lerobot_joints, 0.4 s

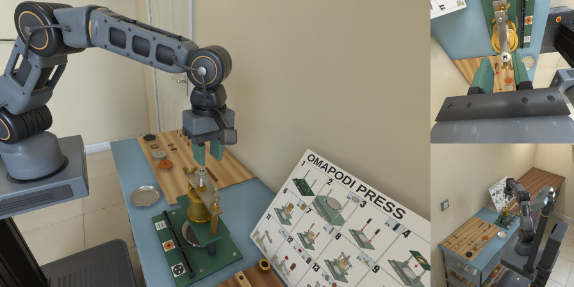R joints 45 36 67 0 76 43, 449 -389 289, 0 -1 -100, -100 -5 0, 33. Torso joints 539. Base. Camera 251 -761 557, 44 75 -49, 88 -48 5
{"j1.pos": 44.7, "j2.pos": 35.7, "j3.pos": 67.2, "j4.pos": -0.4, "j5.pos": 76.5, "j6.pos": 42.6, "grip.pos": 35, "t1.pos": 539.4, "forward.pos": 0.0, "left.pos": 0.0, "turn_left.pos": 0.0}

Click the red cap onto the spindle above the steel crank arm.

{"j1.pos": 35.9, "j2.pos": 28.9, "j3.pos": 83.1, "j4.pos": -0.4, "j5.pos": 67.6, "j6.pos": 29.9, "grip.pos": 37, "t1.pos": 539.3, "forward.pos": 0.0, "left.pos": 0.0, "turn_left.pos": 0.0}
